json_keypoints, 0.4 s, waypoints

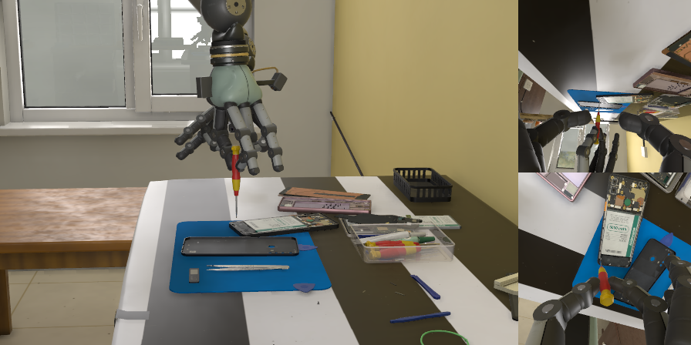R 339 91 808, 6 -8 -99, 51 -85 10, 6, tips 0 -13 144, 23 78 145, 0 10 146, -23 82 144. L 348 263 786, 0 -71 -70, 100 0 0, 29, tips 0 25 129, 23 -102 129, 0 -22 131, -23 -103 129. Base. Camera 307 -1061 1051, 6 97 -22, 100 -6 0
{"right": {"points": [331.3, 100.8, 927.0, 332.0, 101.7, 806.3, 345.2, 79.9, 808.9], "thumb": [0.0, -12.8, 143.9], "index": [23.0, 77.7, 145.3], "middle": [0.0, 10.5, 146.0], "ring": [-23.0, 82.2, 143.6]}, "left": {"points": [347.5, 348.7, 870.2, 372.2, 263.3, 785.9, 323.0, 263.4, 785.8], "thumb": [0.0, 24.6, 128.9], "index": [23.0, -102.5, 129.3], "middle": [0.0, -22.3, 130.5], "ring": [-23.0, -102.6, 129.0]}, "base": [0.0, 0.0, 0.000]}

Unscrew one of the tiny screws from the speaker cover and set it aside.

{"right": {"points": [341.8, 103.4, 927.4, 343.0, 100.6, 807.0, 335.3, 82.3, 809.0], "thumb": [0.0, 5.1, 134.2], "index": [23.0, 77.7, 144.5], "middle": [0.0, -19.4, 129.1], "ring": [-23.0, 82.0, 143.7]}, "left": {"points": [347.6, 348.3, 870.2, 372.3, 263.0, 785.7, 323.1, 263.1, 785.6], "thumb": [0.0, 25.2, 128.9], "index": [23.0, -102.1, 129.5], "middle": [0.0, -22.2, 130.5], "ring": [-23.0, -102.0, 129.6]}}
